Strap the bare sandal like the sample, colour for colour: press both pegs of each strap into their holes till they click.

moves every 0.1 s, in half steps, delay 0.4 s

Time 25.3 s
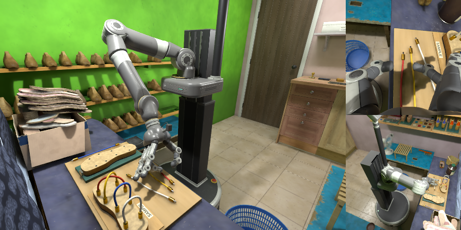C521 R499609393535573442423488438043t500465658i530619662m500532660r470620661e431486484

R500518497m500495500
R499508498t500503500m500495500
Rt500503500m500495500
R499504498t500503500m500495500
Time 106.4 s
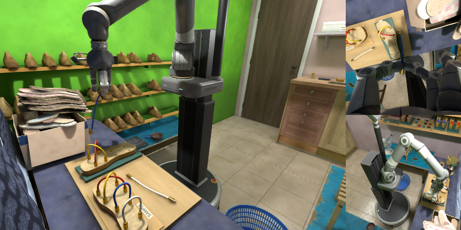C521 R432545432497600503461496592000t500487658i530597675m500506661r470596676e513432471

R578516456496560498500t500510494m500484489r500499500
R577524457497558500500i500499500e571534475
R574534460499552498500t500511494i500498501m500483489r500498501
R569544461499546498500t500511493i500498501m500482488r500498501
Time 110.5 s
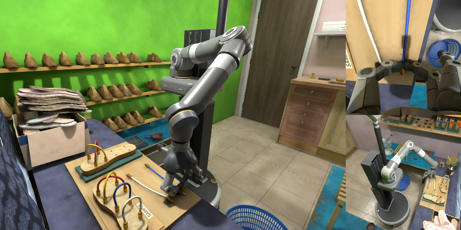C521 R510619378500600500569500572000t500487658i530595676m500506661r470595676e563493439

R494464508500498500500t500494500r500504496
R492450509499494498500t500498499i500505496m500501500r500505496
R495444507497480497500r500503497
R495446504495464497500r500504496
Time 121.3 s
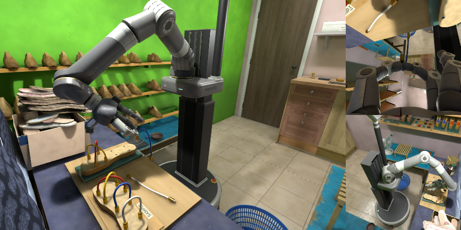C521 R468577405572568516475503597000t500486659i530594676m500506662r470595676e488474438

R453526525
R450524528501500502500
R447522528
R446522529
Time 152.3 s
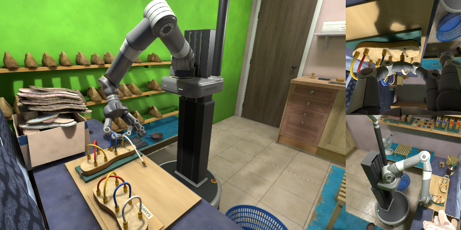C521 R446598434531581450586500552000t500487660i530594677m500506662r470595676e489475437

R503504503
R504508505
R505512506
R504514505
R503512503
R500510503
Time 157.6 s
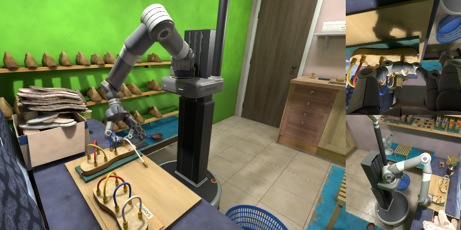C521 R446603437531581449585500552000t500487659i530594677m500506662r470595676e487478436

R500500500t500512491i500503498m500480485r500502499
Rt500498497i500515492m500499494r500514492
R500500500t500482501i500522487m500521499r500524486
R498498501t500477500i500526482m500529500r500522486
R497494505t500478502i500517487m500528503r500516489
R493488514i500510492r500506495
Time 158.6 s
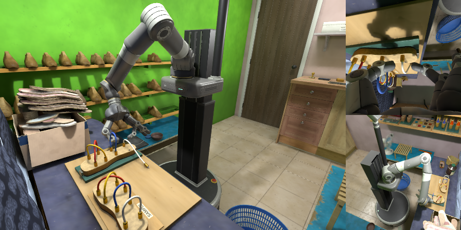C521 R446602437531581450585500552043t500466659i530622659m500532661r470620661e486478437

R508408493497490505500e546430529
R515412484495478512500r500504496e553428533
R518430481490462522500e552436535
R520452480488450529500
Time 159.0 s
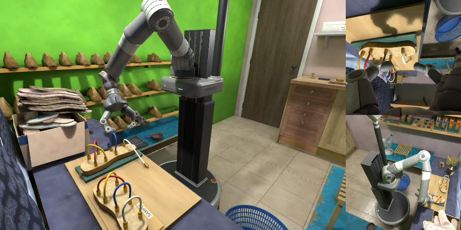C521 R444590441530581449585500552050t500462659i530625657m500536661r470622660e486469441

R518472481486444533500r500504496
R515482481485440534500
R514488485486440533500
R514492485488440535500
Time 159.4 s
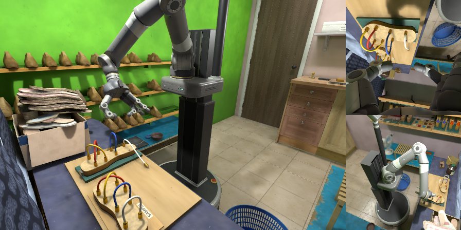C521 R447573438530582452572514568050t500462659i530625657m500536661r470622659e497454448

R514494485486440533500
R514496485488438532500
R511498485489438530500e512484514
R511498485488438529500e511486512
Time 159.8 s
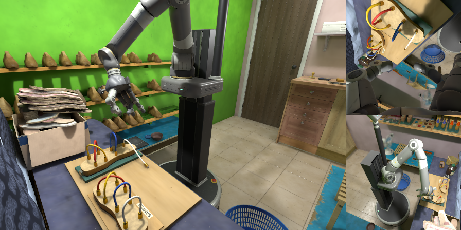C521 R450569435529585457528536589050t500462659i530625657m500536661r470622659e504446454

R514500485488438529500
R512500487490438528500
R512500487488436526500
R514502485488436526500
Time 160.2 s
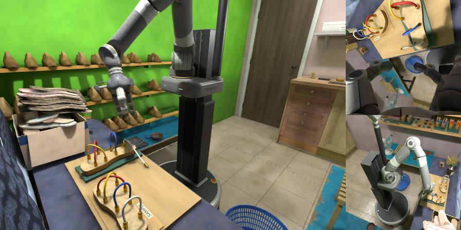C521 R453568431527588462474545586050t500462659i530625657m500536661r470622659e507441459

R512504487490436525500
R512504487491436524500
R512506484490434522500e502496506
R512508484490434522500e503498503
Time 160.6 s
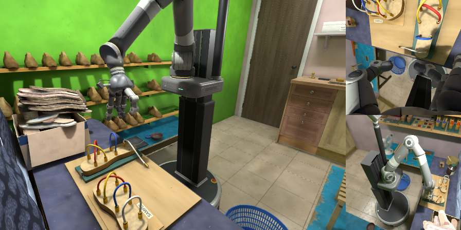C521 R456568428526591467428541557050t500462659i530625657m500536661r470622659e508438463

R514512485490434522500e500498503
R515516487490434519500e497500500
R515520487492434518500
R515526484492434518500
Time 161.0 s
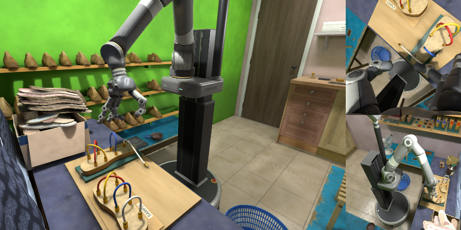C521 R459570425524593473405528510050t500462659i530625657m500536661r470622659e508436465

R515538481492436518500
R515552484492440515500
R515570484494452511500
R514586485497466508500e481548448
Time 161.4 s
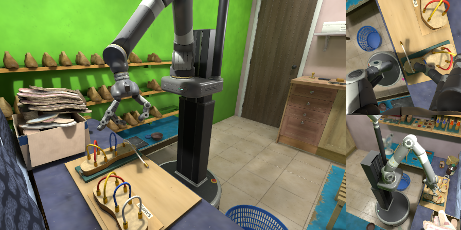C521 R462574422523595478410512459050t500462659i530625657m500536661r470622659e508436465

R511596491498482504500e477558443
R506594495e471558448
R500572500498500501500e474546464
R498544501
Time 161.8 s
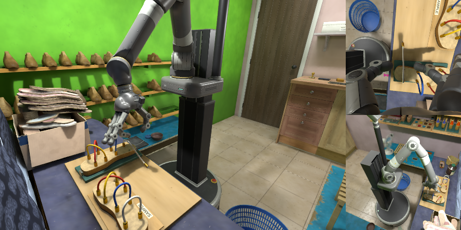C521 R465587418521596483434501425050t500462659i530625657m500536661r470622659e504441460

R501520502
hold
hold
hold
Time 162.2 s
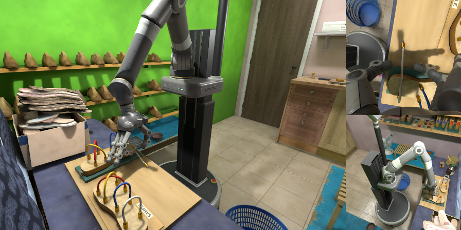C521 R466605417521596484438500421050t500462659i530625657m500536661r470622659e499453448

hold
R506502495t500504499m500495499r500503497
R514502488t500505499
R524506479m500495499
R533510474499502498500t500503499m500495499
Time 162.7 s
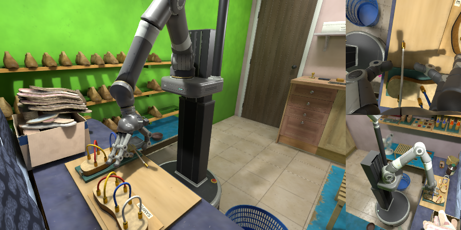C521 R466606417521596483438500422050t500462659i530625657m500536661r470622659e498454448

R528520478m500494499
R515528487500500500500t500507500
R505530496t500506500m500495500
R498524501m500495500
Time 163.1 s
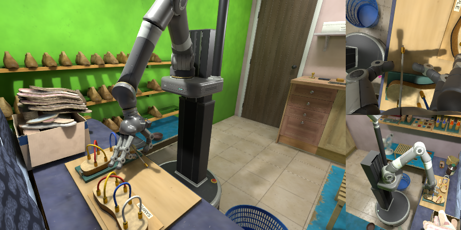C521 R470607414521596483438500422041t500466659i530625657m500531661r470621660e500455447

R498516504t500503499m500495500
R497508503t500503500m500495500
R498504501t500503500m500495500
Rt500504500m500495500
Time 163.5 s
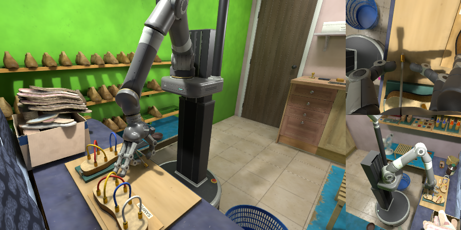C521 R473613411521596483437500422030t500472658i530625657m500525660r470621660e500459444

Rt500504500m500495500
Rt500504499m500495500
Rt500504499m500495500
Rt500504499m500495500
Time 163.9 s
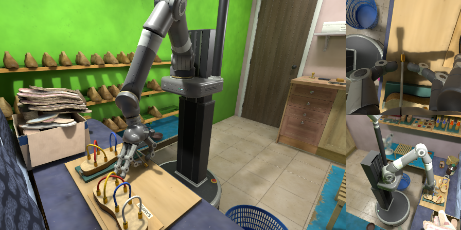C521 R473615412521596483437500422021t500475658i530625657m500519660r470621660e499460443

Rt500504500m500495500
Rt500504500m500495500
Rt500504500m500495500
Rt500505500m500496500
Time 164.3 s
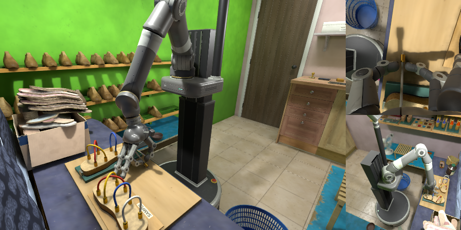C521 R473615412521596483437500422011t500479658i530625657m500513660r470621660e498460443

Rt500505500m500495500
R500498500t500505500m500495500
R500486500t500506499
R500474500t500504497i500499501m500494496r500503497
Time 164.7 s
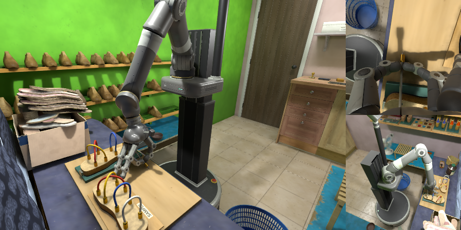C521 R473615412521596483437500422001t500483658i530625657m500508660r470621660e498460443

R498468501t500510494i500494505m500485491r500500499e518480511
R498470501t500514490i500493506m500478484r500496503
R502480499t500516490i500492506m500477483r500494505
Ri500492506r500494504
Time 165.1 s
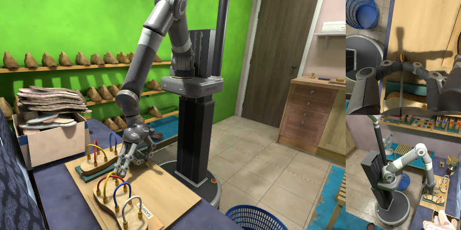C521 R473613412521596483437500422000t500485660i530625657m500507662r470621660e499459443

Rt500515490i500492506r500496503
Ri500492505r500496502
Ri500492505r500495503
Ri500492505
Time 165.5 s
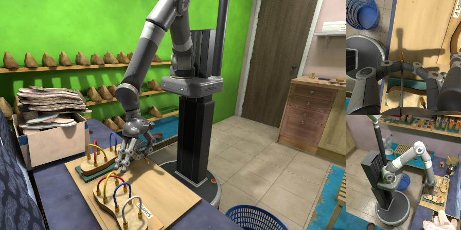C521 R473608412521596483437500422000t500486659i530617663m500506661r470613667e502455446

Ri500492505r500494504
Ri500492505r500494503
R498498501i500492504
R497488503500498503500
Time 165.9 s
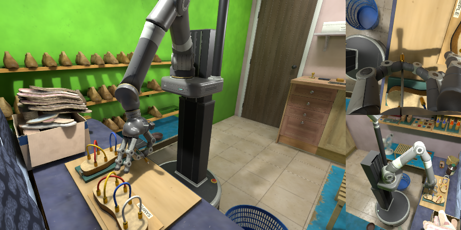C521 R473608412521596483437500422000t500486659i530607669m500506661r470607670e502455446

R495476504502496509500r500496502
R492458509505492517500i500498501r500495502
R486450515507488526500
R480456517508482533500r500497501
